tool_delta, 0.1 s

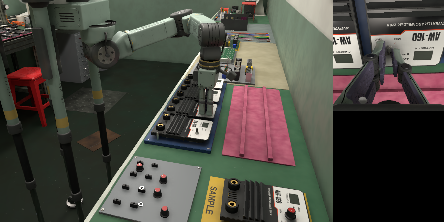R 133 411 831, 0 100 0, 31 0 95, 10. Base. Camera 1264, 0 45 89, 100 0 0

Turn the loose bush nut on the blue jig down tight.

R501497501500500560499 B500500500
